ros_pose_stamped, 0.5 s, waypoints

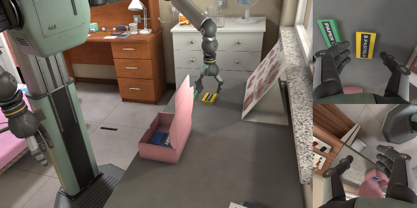R 366 -351 964, 13 9 -99, -86 51 -7, 58, tips 0 -39 145, 23 37 147, 0 37 147, -23 37 146. L 518 478 822, -1 0 -100, 99 14 -1, 75, tips 0 48 145, 23 -44 146, 0 -45 146, -23 -45 146. Base. Camera 1021 -618 1439, -54 68 -49, 82 57 -10
right_pose: {position: {x: 0.3657, y: -0.3513, z: 0.9638}, orientation: {x: -0.496, y: 0.865, z: 0.006, w: 0.081}}
right_gripper: {position: 0.0583}
right_thumb: {thumb_x: 0.0000, thumb_y: -0.0392, thumb_z: 0.1451}
right_index: {index_x: 0.0230, index_y: 0.0368, index_z: 0.1468}
right_middle: {middle_x: 0.0000, middle_y: 0.0368, middle_z: 0.1465}
right_ring: {ring_x: -0.0230, ring_y: 0.0366, ring_z: 0.1465}
left_pose: {position: {x: 0.5178, y: 0.4778, z: 0.8216}, orientation: {x: -0.654, y: -0.756, z: 0.001, w: 0.004}}
left_gripper: {position: 0.0753}
left_thumb: {thumb_x: 0.0000, thumb_y: 0.0480, thumb_z: 0.1445}
left_index: {index_x: 0.0230, index_y: -0.0444, index_z: 0.1465}
left_middle: {middle_x: 0.0000, middle_y: -0.0450, middle_z: 0.1464}
left_ring: {ring_x: -0.0230, ring_y: -0.0447, ring_z: 0.1464}
base: {forward: 0.0000, left: 0.0000, turn_left: 0.000}

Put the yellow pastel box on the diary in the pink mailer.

right_pose: {position: {x: 0.3653, y: -0.3514, z: 0.9639}, orientation: {x: -0.496, y: 0.865, z: 0.006, w: 0.081}}
right_gripper: {position: 0.0587}
right_thumb: {thumb_x: 0.0000, thumb_y: -0.0396, thumb_z: 0.1451}
right_index: {index_x: 0.0230, index_y: 0.0366, index_z: 0.1474}
right_middle: {middle_x: 0.0000, middle_y: 0.0371, middle_z: 0.1469}
right_ring: {ring_x: -0.0230, ring_y: 0.0369, ring_z: 0.1470}
left_pose: {position: {x: 0.5174, y: 0.4750, z: 0.7747}, orientation: {x: -0.655, y: -0.756, z: 0.001, w: 0.003}}
left_gripper: {position: 0.0382}
left_thumb: {thumb_x: 0.0000, thumb_y: 0.0342, thumb_z: 0.1446}
left_index: {index_x: 0.0230, index_y: -0.0291, index_z: 0.1465}
left_middle: {middle_x: 0.0000, middle_y: -0.0296, middle_z: 0.1465}
left_ring: {ring_x: -0.0230, ring_y: -0.0293, ring_z: 0.1464}
base: {forward: 0.0002, left: 0.0001, turn_left: 0.000}
